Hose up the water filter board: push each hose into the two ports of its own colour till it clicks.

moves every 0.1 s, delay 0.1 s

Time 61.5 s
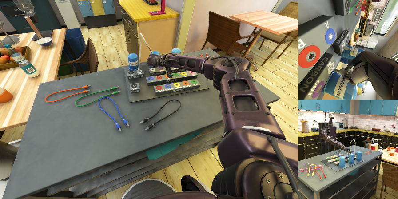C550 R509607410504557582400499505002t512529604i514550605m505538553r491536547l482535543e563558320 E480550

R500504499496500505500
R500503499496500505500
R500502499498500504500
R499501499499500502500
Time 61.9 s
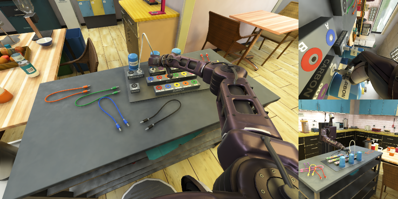C550 R509608411500561579400493505002t512529604i514550605m505538553r491536547l482535543e563564320 E480550

R499502498
R499502498
R500502499
R499503499498500500500
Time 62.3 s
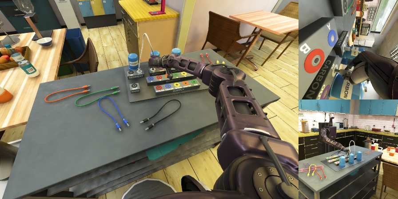C550 R509610411499561579400492505002t512529604i514550605m505538553r491536547l482535543e563566319 E480550

R499503499497500500500
hold
R500501499499500500500
hold
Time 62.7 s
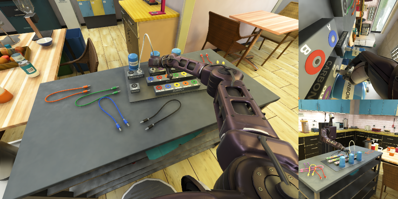C550 R509611411499563577400492505002t511530604i514550605m505538553r491536547l482535543e561567320 E480550

hold
R501501499500500501500t505529486i505472485r500501500
R501502499501500501500t505530485i505471484
R501505499t506530485
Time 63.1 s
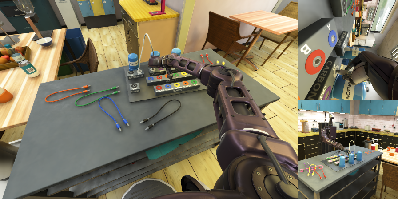C550 R509611411498564577401490505002t511530604i514550605m505538553r491536547l482535543e561567320 E480550

R501507499
R502509499
R502509499
R502509499
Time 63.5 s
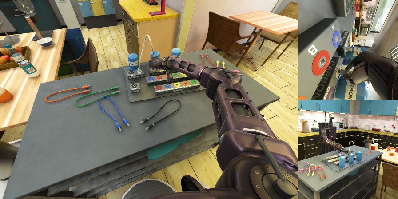C550 R509613411498563578401490505002t510530604i513550605m505538553r491536547l482535543e562569320 E480550

R502511499
R502513499
R503514500
R503513500
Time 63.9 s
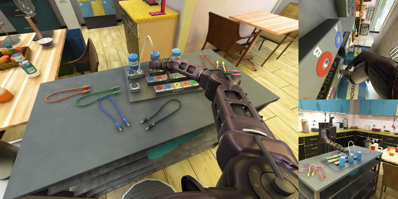C550 R510614411497562578401489505001t507531603i513550605m505538553r491536547l482535543e561571320 E480550

hold
R502508501499500499500
hold
hold
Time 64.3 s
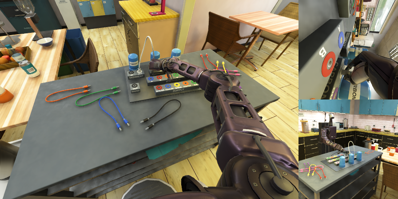C550 R510615411497562578401489505001t508531603i513551605m505538553r491536547l482535543e561572320 E480550

R500502500t508528487
R499496499t508525488i506472486
R499495499t507524490i505474488
Rt507524490i505475488
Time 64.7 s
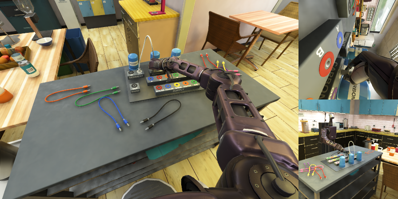C550 R509614410497563577401490505001t509530604i513550605m505538553r491536547l482535543e562570319 E480550

Rt506523490i505476489
Rt506523490
Rt505523491i504477490
Rt505522491
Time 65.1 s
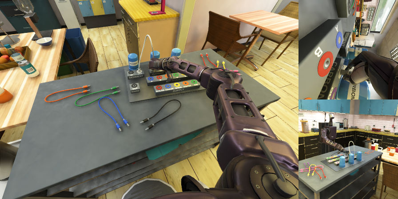C550 R509614410498563577401490505002t510530604i514550606m505538553r491536547l482535543e562569319 E480550

Rt505520492i504479491m500499501
Rt504510496i501489495m500499504r500498502l500500501
Rt502497500i499501499m500499506r500498506l501498505
Rt502492500i499507500m500499508l501498506
R500498498t502492500i499507500l500498506
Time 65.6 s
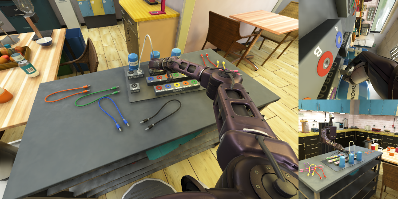C550 R509613410498563578401490505005t511527604i513552605m505537558r491534552l482533547e562569319 E480550

Rt502493500i499507500m500500504l500499504
Rt501497500i500502500r500500502l500500503
Rt500500501
R499497497t500499500i500501500
